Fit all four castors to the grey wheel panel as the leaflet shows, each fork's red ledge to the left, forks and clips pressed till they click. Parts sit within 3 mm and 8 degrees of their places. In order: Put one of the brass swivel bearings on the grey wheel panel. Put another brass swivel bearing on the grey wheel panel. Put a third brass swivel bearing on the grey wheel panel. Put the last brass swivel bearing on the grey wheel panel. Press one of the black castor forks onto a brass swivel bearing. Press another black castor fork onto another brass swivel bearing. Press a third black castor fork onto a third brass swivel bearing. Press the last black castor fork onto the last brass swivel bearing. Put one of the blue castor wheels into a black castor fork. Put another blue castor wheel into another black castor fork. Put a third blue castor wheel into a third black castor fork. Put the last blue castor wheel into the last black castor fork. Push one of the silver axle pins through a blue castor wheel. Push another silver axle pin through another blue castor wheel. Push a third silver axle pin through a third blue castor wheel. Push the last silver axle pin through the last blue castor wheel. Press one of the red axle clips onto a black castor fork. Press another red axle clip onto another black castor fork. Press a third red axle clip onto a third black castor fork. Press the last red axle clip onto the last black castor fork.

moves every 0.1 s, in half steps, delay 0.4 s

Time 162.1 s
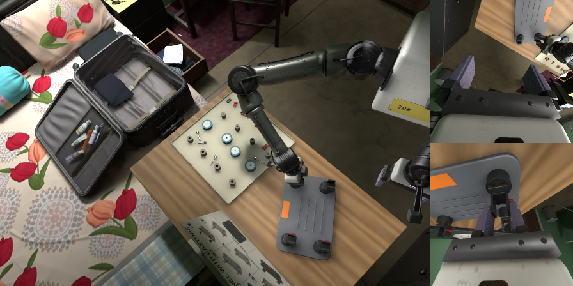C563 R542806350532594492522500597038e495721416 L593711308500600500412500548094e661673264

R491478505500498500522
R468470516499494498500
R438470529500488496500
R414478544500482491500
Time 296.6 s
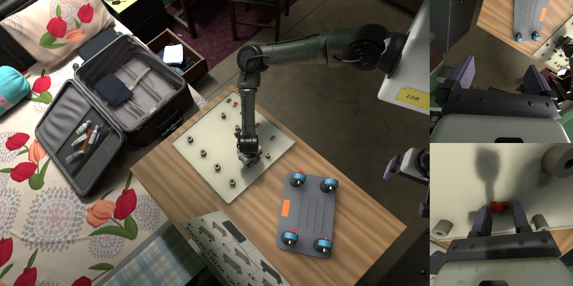C563 R494821379500600500575500566041e504719438 L593696308500600500412500548094e661658264

R489472514494438488500
R485480519495438485500
R484486522496436484500
R482490522497436486500
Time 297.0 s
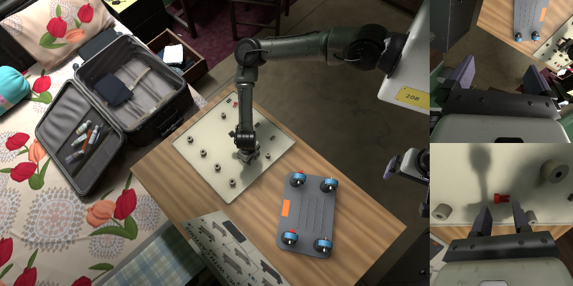C563 R493814380506600497552499585039e502712440 L593696308500600500412500548094e661658264

R481496525500438487500
R481498528502438486500
R479500529502436486500
R476502528503438487500
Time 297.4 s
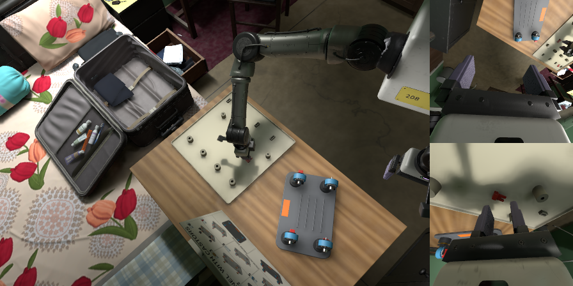C563 R490810383516599498514499599034e502709441 L593696308500600500412500548094e661658264

R478504527505446488500
R480506526507454492500
R485508519504468495500
R490508512503480496500
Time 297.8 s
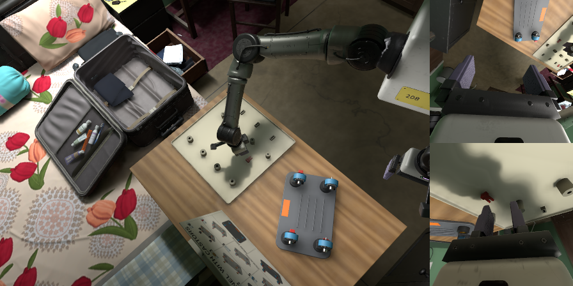C563 R486809389525596509467500594034e501710440 L593696308500600500412500548094e661658264

hold
R498502501
hold
hold
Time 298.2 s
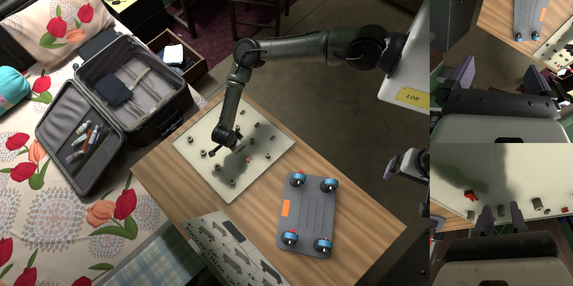C563 R481811395526594522436500577034e502714437 L593696308500600500412500548094e661658264

hold
R504490498
R509478491
R525474469
R542482450500502500500
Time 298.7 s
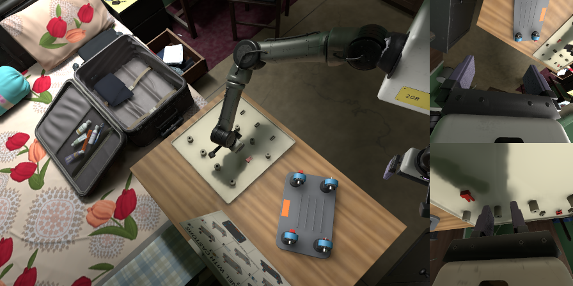C563 R481811395526594523434500575034e502714437 L593696308500600500412500548094e661658264

R549506442
R543530449500502500500
R527536469500502500500
R512530487
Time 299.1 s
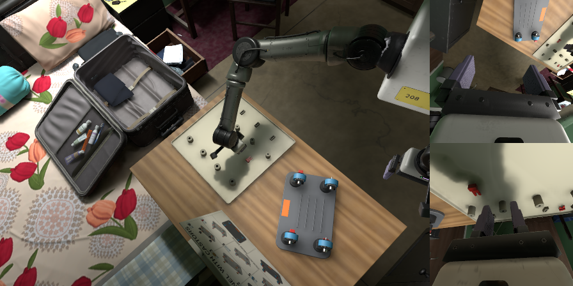C563 R486807389526594522435500576034e501713437 L593696309500600500412500548094e661658264

R502516499
hold
hold
hold
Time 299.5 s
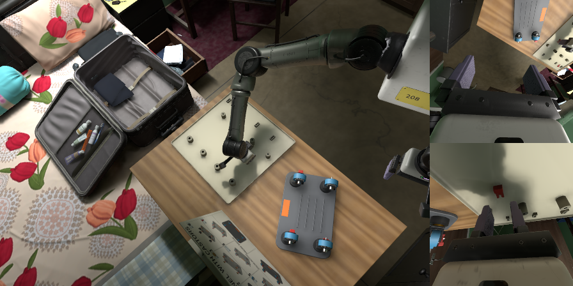C563 R492813382526594522436500577034e502720432 L593696308500600500412500548094e661658264

hold
R500504500
R500510500
R500518500
R500524500
R502528499500498500500
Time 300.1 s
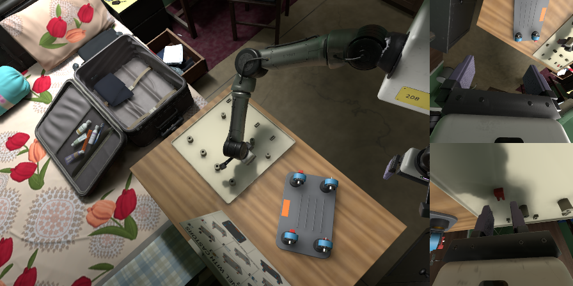C563 R492814382526594522436500577034e503720432 L593696308500600500412500548094e661658264

R500526500
R500520500
R500512500
hold
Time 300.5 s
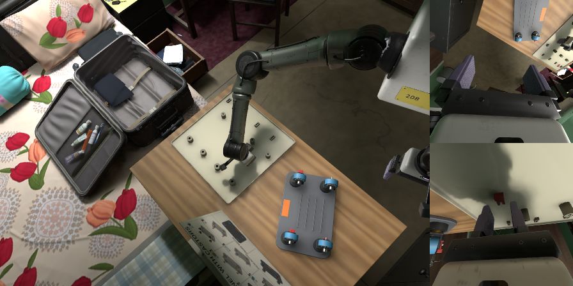C563 R492817382527594522436500577034e503723431 L593696308500600500412500548094e661658264

R500502500
R500500500498500501466
R500500500
hold
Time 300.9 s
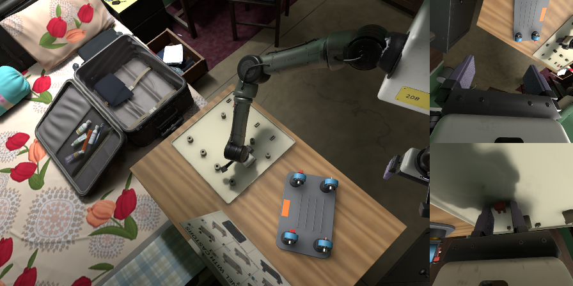C563 R492822382526594522435500576034e504726429 L593696308500600500412500548094e661658264

hold
hold
hold
hold
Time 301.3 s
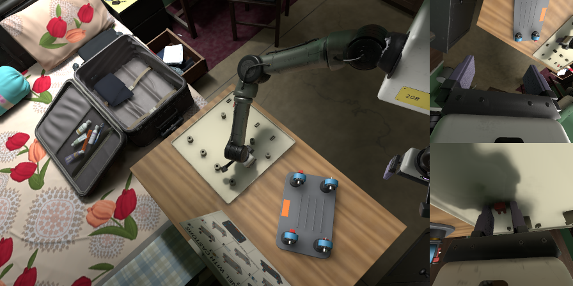C563 R492822382526594522435500576030e504726430 L593696308500600500412500548094e661658264

hold
R500486500
R502470499499500503500e488472508
R507446496493496508500
R518428491486490516500
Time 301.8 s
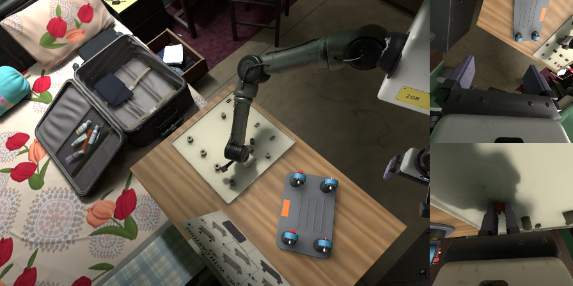C563 R492822382526594522435500576017e504726430 L593696308500600500412500548094e661658264

R546424481477486525500
R574430469467482532500
R591450463462478535500
R596468460459478534500
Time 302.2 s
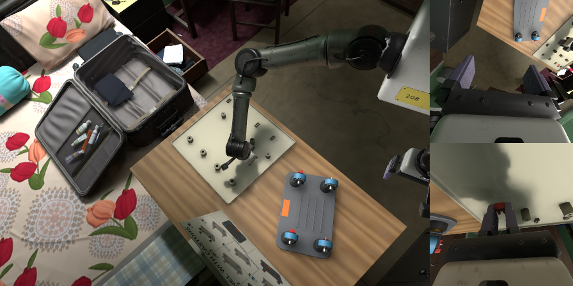C563 R494811381518597517432500574017e502716435 L593696308500600500412500548094e661658264

R595482458456478533500
R593488457454476533500
R591492458451476532500
R591494458450478530500e533572517
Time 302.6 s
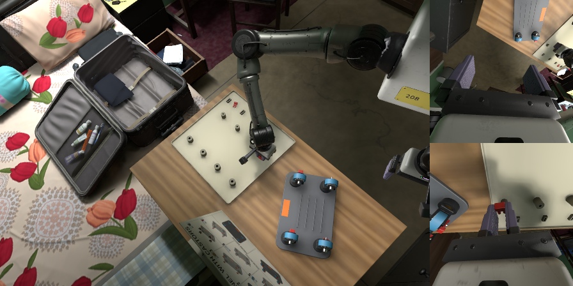C563 R509800374495600495423499564017e501706441 L593696309500600500412500548094e661658264

R595492456449478528500e546586524
R603492456445476528500
R611494454443476525500
R616496454446476521500
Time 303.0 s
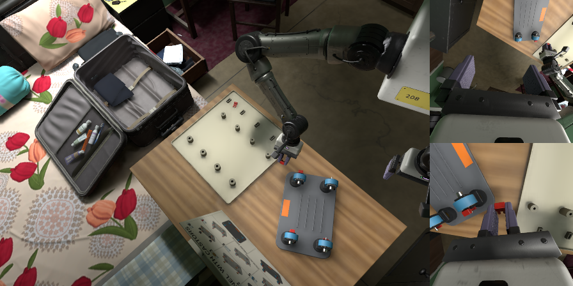C563 R530797366476588459413500550017e504712444 L593696308500600500412500548094e661658264

R613498458451478518500
R601502464460484514500
R576510473473488509500
R546516484485492505500
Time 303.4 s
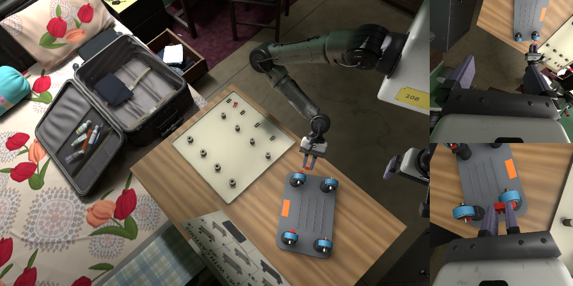C563 R553796356473560424406501535017e516732448 L593696309500600500412500548094e661658264

R519514493
hold
R500502500
hold
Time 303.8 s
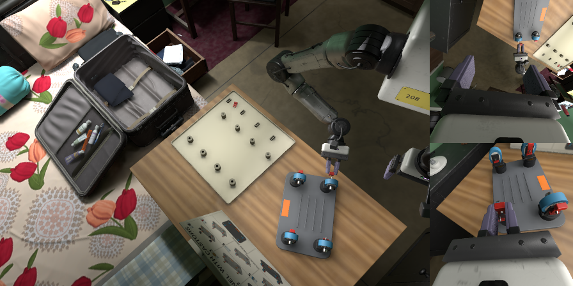C563 R573798349478535409403500524017e534751449 L593696308500600500412500548094e661658264

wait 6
R501506502498500501500
R502514504
R502516504
R500514500
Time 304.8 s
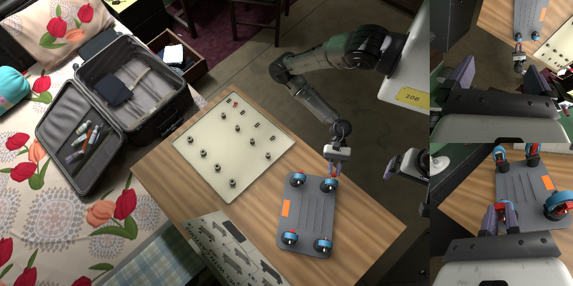C563 R574799349478534409403500523017e534752448 L593696308500600500412500548094e661658264

R498512496
R498510496
R498510496
R499510498e498504492
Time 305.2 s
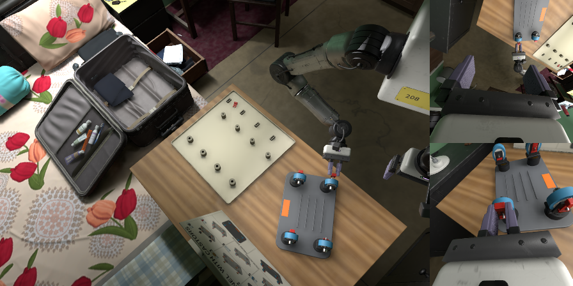C563 R574801350478533408403500523017e535752448 L593696308500600500412500548094e661658264

R500510500
R500510500
hold
R500508500
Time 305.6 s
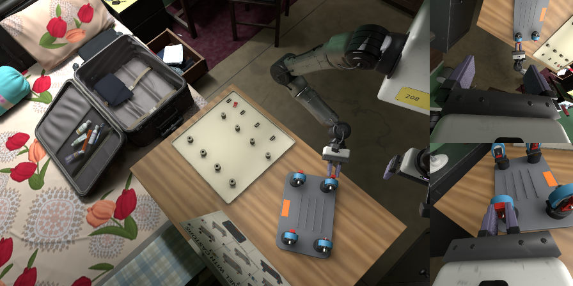C563 R574803349478533408403500523017e536753448 L593696308500600500412500548094e661658264

hold
hold
R500502500
R500496500
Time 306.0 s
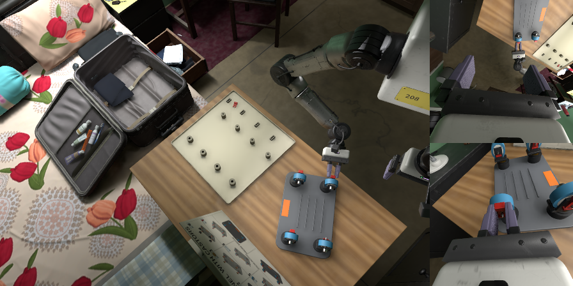C563 R574804349478532408403500523017e536754447 L593696309500600500412500548094e661658264

R501496502
R501500502
R501506502
R500510500
